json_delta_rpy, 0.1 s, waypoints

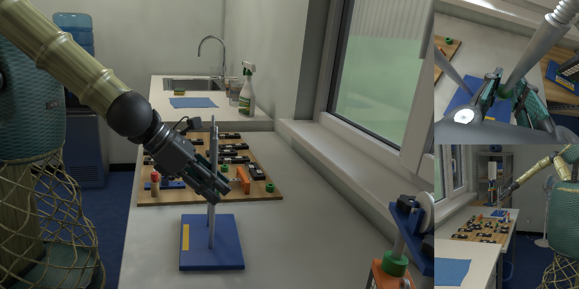R 919 -379 171, 70 24 -67, 32 -95 0, 27. Base. Camera 1065 -972 494, -23 91 -35, 97 26 4

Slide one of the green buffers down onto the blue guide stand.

{"arm": {"position": {"x": 0.0, "y": 0.0, "z": -90.0}, "rotation": {"roll": 0.0, "pitch": -0.1, "yaw": 0.6}, "grip": 0.14}}
